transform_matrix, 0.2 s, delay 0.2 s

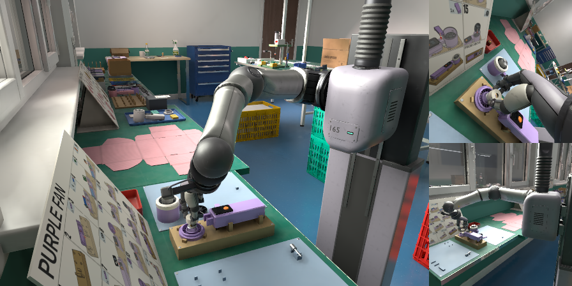R 564 -86 72, 0 0 -100, -29 -96 0, 19, tips 14 22 104, 20 52 106, 5 54 105, -8 36 46. Base. Camera 878 379 448, -59 -73 -35, -78 63 1
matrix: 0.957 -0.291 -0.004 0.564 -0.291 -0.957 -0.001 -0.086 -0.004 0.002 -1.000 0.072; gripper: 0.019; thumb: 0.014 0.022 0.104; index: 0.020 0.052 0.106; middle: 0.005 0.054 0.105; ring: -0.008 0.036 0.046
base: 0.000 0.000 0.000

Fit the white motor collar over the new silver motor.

matrix: 0.957 -0.291 -0.004 0.565 -0.291 -0.957 -0.001 -0.087 -0.004 0.002 -1.000 0.050; gripper: 0.004; thumb: 0.015 0.043 0.097; index: 0.018 0.040 0.102; middle: 0.005 0.045 0.101
